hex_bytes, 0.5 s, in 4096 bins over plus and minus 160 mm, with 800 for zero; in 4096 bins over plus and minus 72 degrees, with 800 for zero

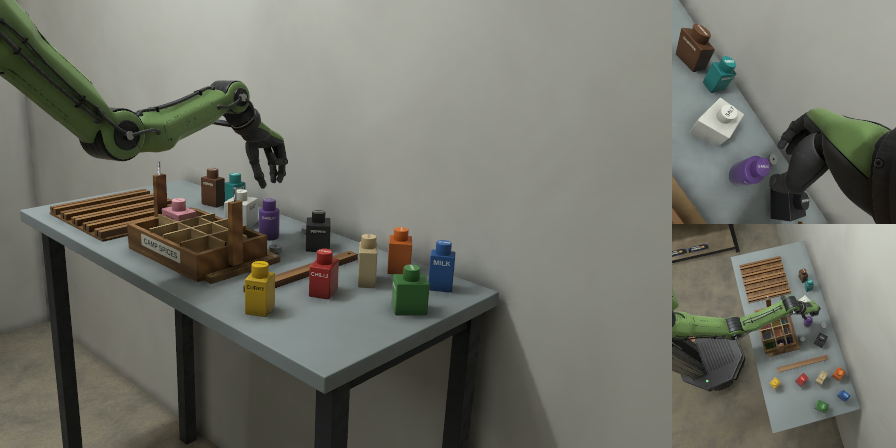R -135 419 1559, 22 97 -12, 47 0 88, 40, tips 15 19 125, 24 74 125, 6 74 125, -10 40 66. Base. Camera 557, 1 32 95, 100 -4 0

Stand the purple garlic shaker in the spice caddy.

8297FD894800800800950800800800800800800800800800800800800800800800
